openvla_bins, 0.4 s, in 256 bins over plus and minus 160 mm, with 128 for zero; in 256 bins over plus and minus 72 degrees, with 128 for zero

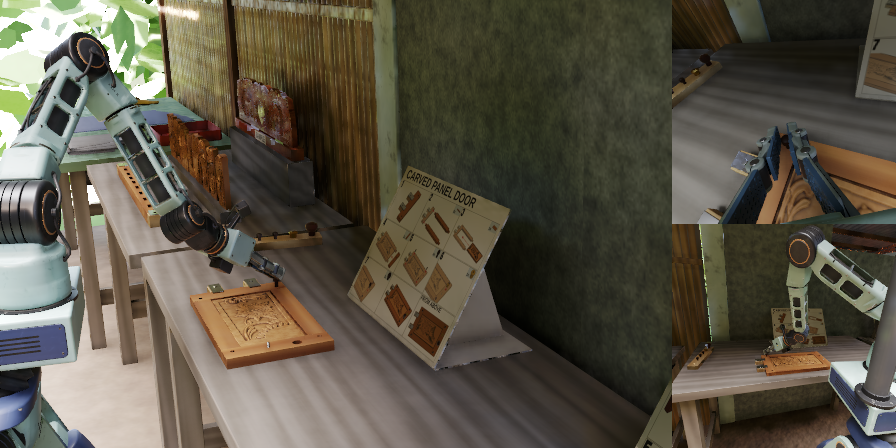R -134 99 2042, 56 37 74, 76 13 -64, 12. Base. Camera 686, -5 -96 -26

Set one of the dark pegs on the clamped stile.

128 135 130 127 128 128 51 128 128 128
